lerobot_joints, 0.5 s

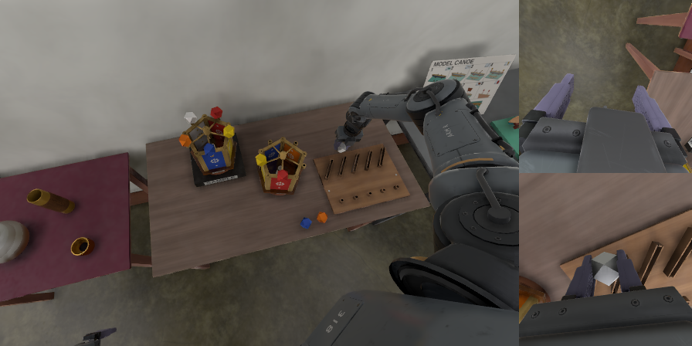R joints 51 63 -110 49 -34 18 -47, 328 -665 71, 0 0 -100, -69 -72 0, 35. L joints -10 7 12 111 38 -105 7, 341 399 195, 1 0 -100, 82 -58 0, 94. Torso joints 638. Base. Camera 203 -41 957, 29 -28 -92, -69 -72 0
{"right_j1.pos": 50.7, "right_j2.pos": 63.4, "right_j3.pos": -110.1, "right_j4.pos": 49.4, "right_j5.pos": -33.6, "right_j6.pos": 17.5, "right_j7.pos": -47.3, "right_grip.pos": 38, "left_j1.pos": -10.4, "left_j2.pos": 7.4, "left_j3.pos": 11.8, "left_j4.pos": 111.0, "left_j5.pos": 38.5, "left_j6.pos": -105.0, "left_j7.pos": 6.9, "left_grip.pos": 100, "t1.pos": 637.9, "forward.pos": 0.0, "left.pos": 0.0, "turn_left.pos": 0.0}

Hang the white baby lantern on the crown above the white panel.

{"right_j1.pos": 51.9, "right_j2.pos": 64.9, "right_j3.pos": -110.0, "right_j4.pos": 51.8, "right_j5.pos": -34.7, "right_j6.pos": 16.6, "right_j7.pos": -47.6, "right_grip.pos": 35, "left_j1.pos": -10.4, "left_j2.pos": 7.4, "left_j3.pos": 11.8, "left_j4.pos": 111.0, "left_j5.pos": 38.5, "left_j6.pos": -105.0, "left_j7.pos": 6.9, "left_grip.pos": 100, "t1.pos": 638.0, "forward.pos": 0.1, "left.pos": 0.1, "turn_left.pos": 0.0}
